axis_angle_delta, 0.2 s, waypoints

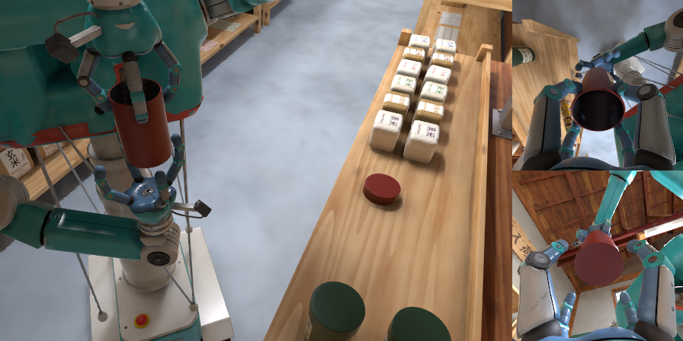R 331 57 221, -1 0 100, -94 -33 -1, 106, tips 0 -60 123, 60 0 123, 0 60 123, -60 0 123. L 336 70 320, 0 0 -100, 0 -100 0, 61, tips 0 38 123, 36 0 123, 0 -37 123, -37 0 123. Camera 797 63 599, -68 27 -68, 34 94 3

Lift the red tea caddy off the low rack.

right position: 0.0 0.0 0.0; rotation: -0.69 0.68 -0.22 0.1; gripper: 10.6; thumb: 0.0 0.1 0.0; index: 0.0 0.0 0.0; middle: 0.0 0.0 0.0; ring: 0.0 0.0 0.0
left position: -0.5 -1.0 -2.6; rotation: -0.98 0.21 -0.01 0.3; gripper: 4.6; thumb: 0.0 -2.6 -0.9; index: -3.7 -0.2 -1.7; middle: 0.0 3.7 -1.8; ring: 3.7 -0.2 -1.6
